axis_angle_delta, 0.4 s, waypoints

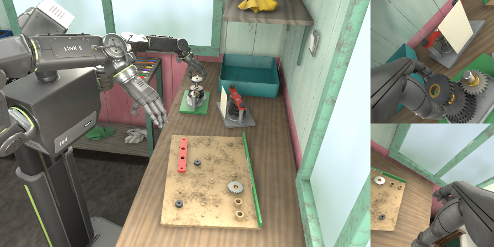R 424 8 416, 0 0 -100, 100 0 0, 81, tips 13 -10 103, 18 89 104, 3 90 105, -11 90 102, -24 88 86. L 209 783 134, 0 0 -100, -94 -33 0, 53, tips 12 -6 104, 20 -72 105, 6 -71 105, -9 -36 47, -18 -35 43. Base. Camera 836 -567 883, -38 73 -57, 89 46 0

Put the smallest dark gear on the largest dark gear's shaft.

right position: 0.0 0.0 0.0
left position: -0.1 0.1 -0.5; rotation: 0.38 0.17 -0.91 0.2; gripper: 3.8; thumb: 0.2 -2.6 -0.4; index: -0.1 1.1 0.0; middle: -0.1 1.4 -0.2; ring: 0.1 0.1 0.0; little: 0.0 0.0 0.0
base: 0.0 0.0 0.0
